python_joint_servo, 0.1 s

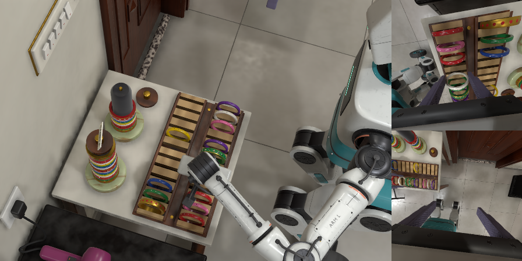R joints 150 13 -116 60 145 -113 45, 408 -109 397, 0 0 -100, 0 -100 0, 128. L joints 88 73 -78 101 108 -90 -59, 433 326 69, 2 -33 -94, 100 3 1, 70. Torso joints 216. Base. Camera 337 941 1531, 10 -45 -89, -94 -33 6
right.servo_j([2.626, 0.218, -2.020, 1.039, 2.533, -1.973, 0.783])
right.gripper.move(0.128)
left.servo_j([1.533, 1.280, -1.361, 1.768, 1.882, -1.563, -1.030])
left.gripper.move(0.070)
torso.move(0.216)
base.move(0.000, 0.000, 0.000)

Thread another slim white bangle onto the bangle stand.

left.servo_j([1.595, 1.227, -1.332, 1.778, 1.826, -1.641, -1.014])
left.gripper.move(0.061)
